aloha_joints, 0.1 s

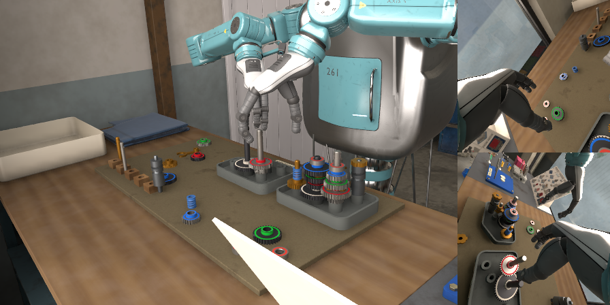R joints 85 31 -73 118 64 -73 33, 448 -16 980, 0 -1 -100, 62 79 -1, 67, tips 15 4 124, 22 91 126, 6 80 123. L joints 103 43 -87 104 69 -67 45, 567 150 1013, -1 0 -100, -94 34 1, 79, tips 15 1 124, 24 -94 125, 6 -94 125. Torso joints 272. Base. Camera 1048 652 1227, -57 -75 -34, -78 62 -6
[1.791, 0.759, -1.526, 1.813, 1.200, -1.168, 0.790, 0.83, 0.015, 0.001, 0.124, 0.024, -0.094, 0.125, 0.006, -0.094, 0.125, 1.485, 0.547, -1.281, 2.066, 1.118, -1.267, 0.579, 0.70, 0.015, 0.004, 0.124, 0.022, 0.091, 0.126, 0.006, 0.080, 0.123, 0.272, 0.000, 0.000, 0.000]

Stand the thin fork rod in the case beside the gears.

[1.791, 0.759, -1.526, 1.813, 1.200, -1.168, 0.790, 0.83, 0.015, 0.000, 0.124, 0.024, -0.094, 0.126, 0.006, -0.094, 0.125, 1.485, 0.547, -1.281, 2.066, 1.118, -1.267, 0.579, 0.71, 0.016, -0.011, 0.123, 0.016, 0.104, 0.124, 0.006, 0.044, 0.083, 0.271, 0.000, 0.000, 0.000]
